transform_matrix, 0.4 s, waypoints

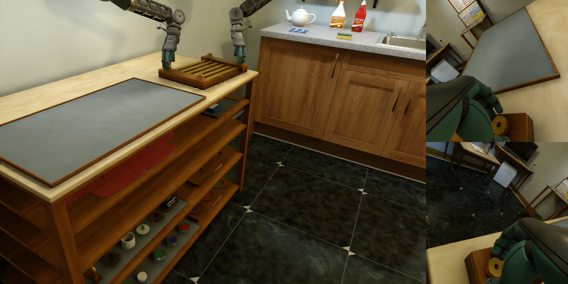R 87 -240 885, 1 0 -100, -88 48 -1, 37, tips 14 21 124, 24 73 125, 6 73 125, -10 42 59. L 164 140 885, 0 1 -100, 74 -67 -1, 37, tips 15 -21 124, 24 -72 125, 7 -72 125, -10 -42 59. Base. Camera -1090 826 1295, 68 -53 -50, -59 -80 5
right matrix: -0.479 -0.878 0.012 0.087 -0.878 0.479 0.000 -0.240 -0.006 -0.010 -1.000 0.885; gripper: 0.037; thumb: 0.014 0.021 0.124; index: 0.024 0.073 0.125; middle: 0.006 0.073 0.125; ring: -0.010 0.042 0.059
left matrix: 0.667 0.745 -0.002 0.164 0.745 -0.667 0.007 0.140 0.004 -0.006 -1.000 0.885; gripper: 0.037; thumb: 0.015 -0.021 0.124; index: 0.024 -0.072 0.125; middle: 0.007 -0.072 0.125; ring: -0.010 -0.042 0.059
base: 0.000 0.000 0.000

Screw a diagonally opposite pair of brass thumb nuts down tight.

right matrix: 0.402 -0.915 0.009 0.086 -0.916 -0.402 -0.001 -0.239 0.004 -0.008 -1.000 0.884; gripper: 0.038; thumb: 0.014 0.020 0.124; middle: 0.006 0.074 0.125; ring: -0.010 0.040 0.066
left matrix: -0.165 0.986 -0.007 0.163 0.986 0.165 0.006 0.141 0.007 -0.006 -1.000 0.885; gripper: 0.038; thumb: 0.015 -0.019 0.124; index: 0.024 -0.074 0.125; middle: 0.007 -0.073 0.125; ring: -0.010 -0.041 0.066
